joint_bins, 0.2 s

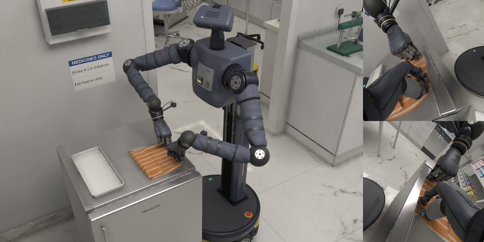R joints 68 40 -102 122 57 -40 7, 348 -16 15, 0 1 -100, 14 99 1, 8, tips 15 31 125, 24 51 126, 6 57 126, -10 40 66, -21 39 59. L joints 19 44 -39 120 72 -73 -42, 361 118 15, 0 -1 -100, 0 100 -1, 6, tips 15 -34 124, 24 -57 125, 6 -53 125, -10 -40 66, -22 -40 59. Torso joints 738. Base. Camera 1098 1313 1174, -45 -70 -55, -83 55 -3

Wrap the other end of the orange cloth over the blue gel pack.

128 127 128 128 128 128 129 0 128 131 128 128 127 128 128 125 128 128 128 128 128 128 128 129 127 128 128 128 128 129 1 128 127 128 128 130 128 128 130 128 128 128 128 128 128 128 128 128 128 128
